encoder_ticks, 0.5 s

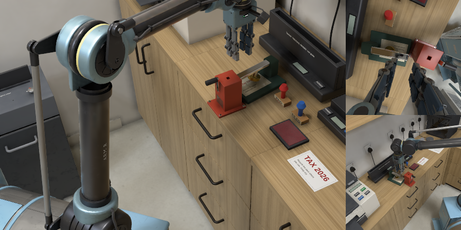R joints -71 13 100 -1 90 109, 465 609 967, 0 -1 -100, -60 -80 1, 35. Camera 784 -616 1911, -30 66 -69, 94 34 -8
1235,2192,3191,2041,3074,3284,35

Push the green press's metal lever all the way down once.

1190,2158,3155,2040,3073,3327,120
